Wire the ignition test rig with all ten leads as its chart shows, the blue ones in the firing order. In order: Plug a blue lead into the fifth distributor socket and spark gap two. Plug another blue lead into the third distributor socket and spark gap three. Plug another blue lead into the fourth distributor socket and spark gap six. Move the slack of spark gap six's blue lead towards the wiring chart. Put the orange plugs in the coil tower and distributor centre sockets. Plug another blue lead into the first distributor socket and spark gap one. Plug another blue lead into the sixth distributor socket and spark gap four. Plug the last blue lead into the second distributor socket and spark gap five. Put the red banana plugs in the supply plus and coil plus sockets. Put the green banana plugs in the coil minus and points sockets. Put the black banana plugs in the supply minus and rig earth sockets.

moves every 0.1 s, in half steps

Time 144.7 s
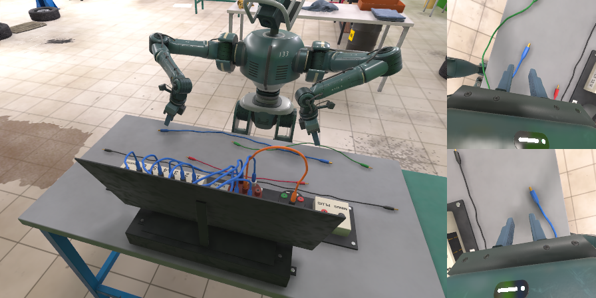C540 R439666502457589513529500596032e429598559 L601666466543590493484500401032e645584477

R496518542506476525500 L510520500494520472500
R496518542506476525500 L509522498493520473500
R498520538505478526500e496522505 L510522497492520476500
R496524532503480525500e495526504 L510524497493518478500e451506484
R495526526501484519500e496526505 L510530497494514482500e452510485
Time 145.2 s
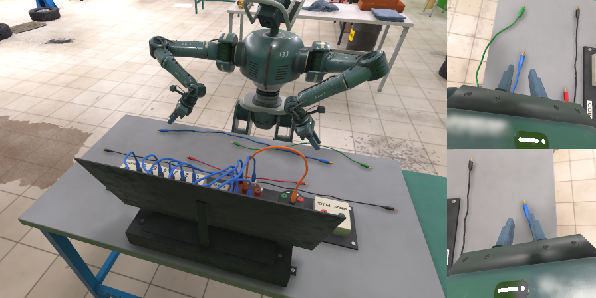C540 R439672512434575505508500600032e427603561 L604672466562576478466500406032e631586472

R494530519501490512500e496526505 L510532497495510486500e468518486
R494530512500494507500e498522501 L509530496497506492500
R494524505e498514501 L506524495
R496518501e498512501 L503518498e504522495
R497510500 L503510500e508518497
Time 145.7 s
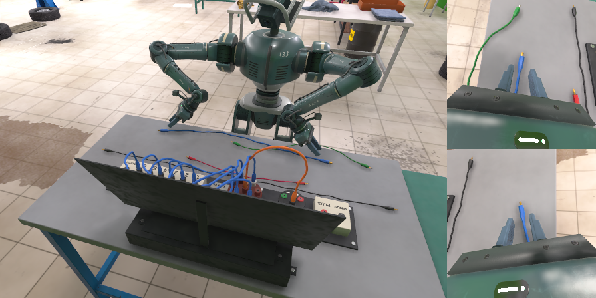C540 R437679515429571502502500600032e427608562 L606679465565571473461500408032e626591469

hold
hold
hold
R487506499 L508504497e513508501
R474514499 L517510493e523518501
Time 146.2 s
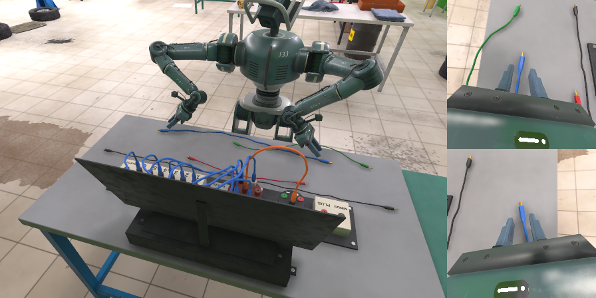C540 R435680515429571502502500600032e427609563 L608681465565571473461500408032e628593469

R464524499500502500500e496520525 L529516489e537524503
R460532500e497528527 L535522484e541524505
R468534501e499524516 L532526486e538532504
R483530500 L523528491e527538503
R493524500 L512526493e514528499
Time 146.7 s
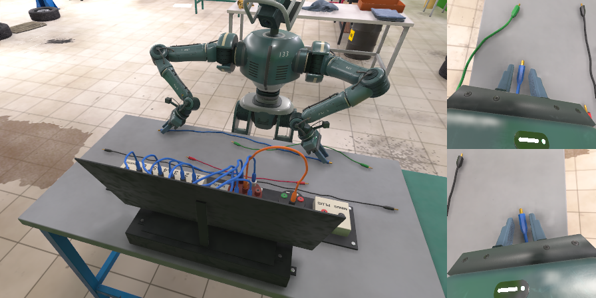C540 R427688515429571502503500600032e426614567 L615686462565571473461501408032e637600470

R498514501 L505520496
R500508500 L500514500
L500510500
L499506498500498500500
hold
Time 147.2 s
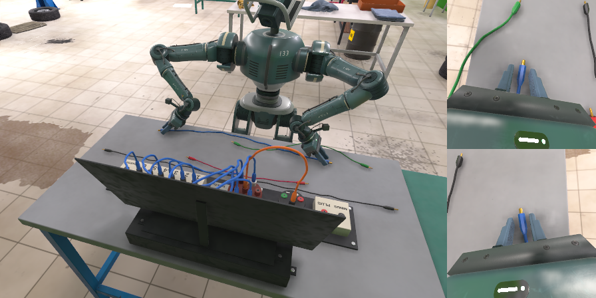C540 R427689515429570502503501600031e426614566 L616689461566570473462501408032e637603469

R500508500502500499468 L499506498498500501468
hold
L498506497500500503500
hold
hold
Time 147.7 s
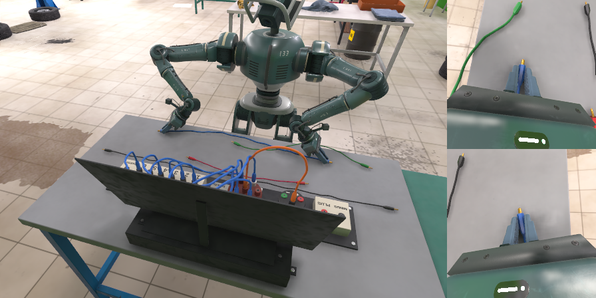C540 R427689515429570501503501600014e426614566 L616689462566570473462501407014e637603469

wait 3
R501500504503502498500 L496498495
R502490503 L495488496
R503470498501504494500 L493468498502496506500
R505452496500510490500 L490452500504492509500
R504438492499516486500 L488438497505488514500
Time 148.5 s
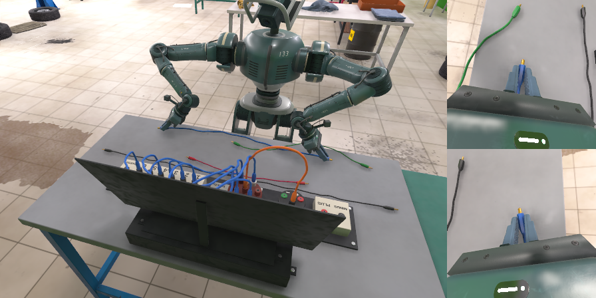C540 R428683515432573505507500600014e426612569 L614683461563574476465500406014e641599471

R503430488499518481500 L485430496506484518500
R503426488498522477500 L484424495507480522500
R503426488495524476500 L482424493508478524500e537464530
R503424483494526475500 L481424491506476525500
R503424483494526475500 L480424490503476525500
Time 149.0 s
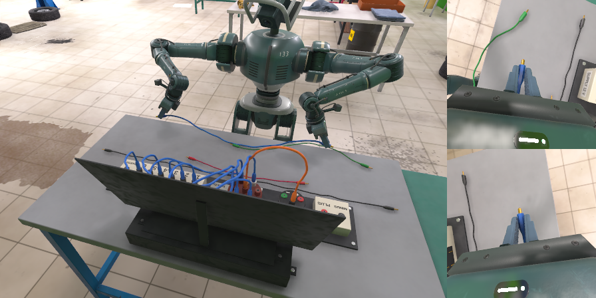C540 R429662511452587514528500596014e426608572 L609663459549587492483500401014e651590479

R503426480492524476500 L479426488503478525500
R502430476489524475500 L475430486503478525500
R503438470489524475500 L470436482501478524500
R503444463488522477500e503476480 L463442477499480523500e495478506
R502452456485522476500 L457450472500480520500
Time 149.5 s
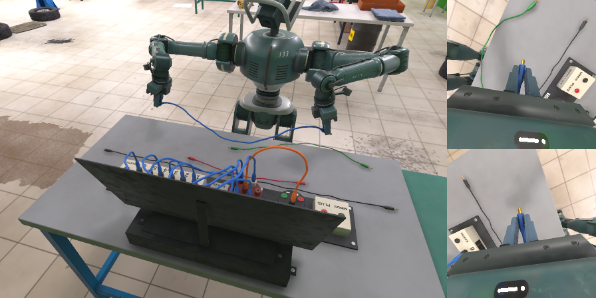C540 R430644504477597513549500587014e427603569 L602644455529596501504500400014e655585483

R502456449485522476500 L452454468499480518500
R501458447485520476500 L449458468497482520500
R503458446482520476500 L449456468497482520500
R504458448481522477500 L451456467497480520500
R503456446480522480500 L450456465494482519500
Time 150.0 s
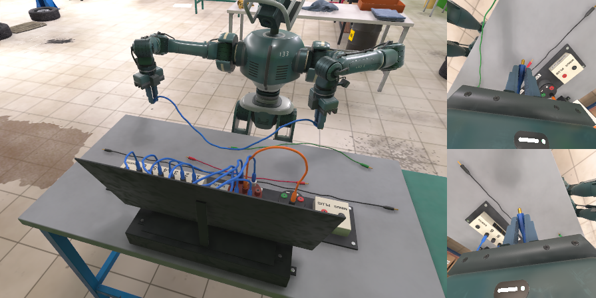C540 R430631489502600499565500576014e428598562 L588631446510599503523501403014e648581480

R501456444480520480500 L450458465494482519500
R500458443479522481500 L448458463493480520500
R499462441481522484500e509482476 L446460463493480520500e469484495
R498464440483524487500 L443462460491478522500e469484495
R497466435485526489500 L441466457488476521500e471490494
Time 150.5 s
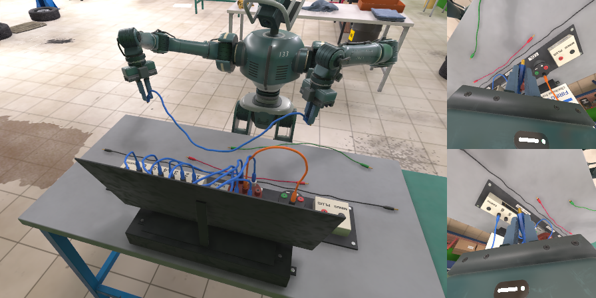C540 R430619473516597479580500560014e431594554 L573620435491600497541500409014e639577478

R498470432486526491500 L439470453488476521500e467494492
R495474432486528495500 L437472452487476522500e464492492
R494474430488528497500 L436474450485474523500
R495478432486526495500 L437476452484476522500
R496484434486526495500 L440484452485478521500
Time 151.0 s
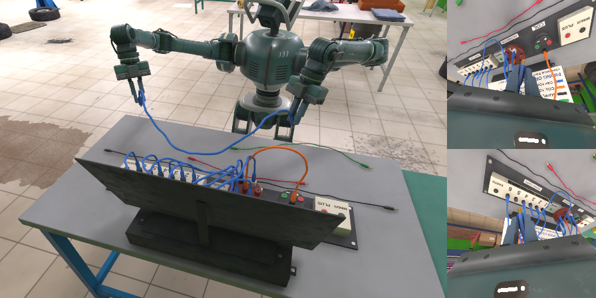C540 R429612455515592464593500538014e436590542 L556612422474594480561500421014e629576476

R495504439486522495500 L445502456484480519500
R500530446485516496500 L453524460483486517500
R503556453482510496500 L461554464485492516500e499522488
R508576460481504494500 L468574469486496515500e508532487
R510590463481500494500 L473588473486498515500e511540485
